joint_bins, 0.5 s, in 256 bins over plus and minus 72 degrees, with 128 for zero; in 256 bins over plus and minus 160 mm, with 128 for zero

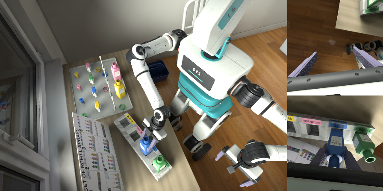R joints 107 -2 -116 89 -96 64 93, 503 55 148, 38 0 -93, -1 100 0, 54. L joints 110 94 -91 126 -80 106 -147, 300 410 253, 0 0 -100, 0 -100 0, 128. Torso joints 344. Base. Camera 717 356 1168, -32 -46 -83, -80 60 -2

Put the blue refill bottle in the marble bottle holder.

126 127 127 127 126 127 129 87 128 128 128 128 128 128 128 255 128 128 128 128
